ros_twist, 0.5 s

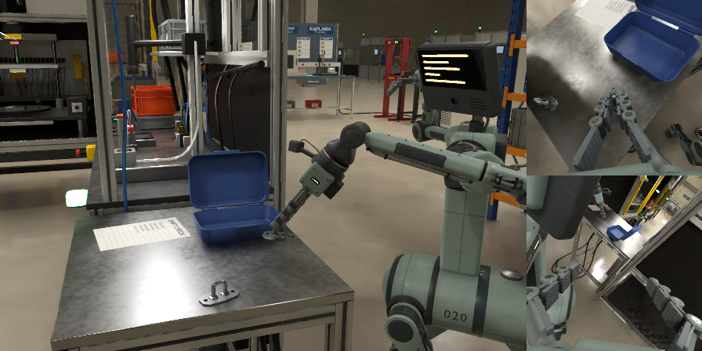R 286 -104 288, 36 81 -46, 93 -26 27, 116. L 399 582 82, 60 7 -79, 13 -99 0, 7. Camera 7 1421 420, 44 -86 -25, -89 -46 0

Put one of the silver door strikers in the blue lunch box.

right_twist: {linear: {x: 0.000, y: 0.000, z: 0.000}, angular: {x: 0.00, y: 0.00, z: 0.00}}
right_gripper: {position: 0.116}
left_twist: {linear: {x: 0.147, y: -0.147, z: 0.046}, angular: {x: 0.00, y: 0.00, z: 0.29}}
left_gripper: {position: 0.000}
